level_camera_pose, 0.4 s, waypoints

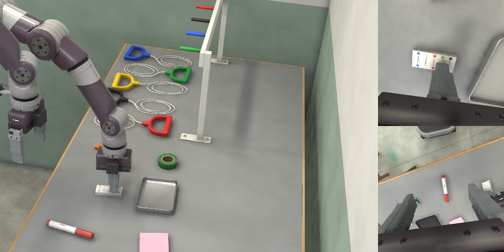R -334 932 1294, 0 100 0, 30 0 95, 94. L -135 1151 1428, 0 100 0, 100 0 -4, 0. Camera 1182, 4 54 84, 100 -7 0
R416733574500600500530500595094 L466788607500600500600500496000

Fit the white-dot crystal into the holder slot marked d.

L466786607500600500600500497000
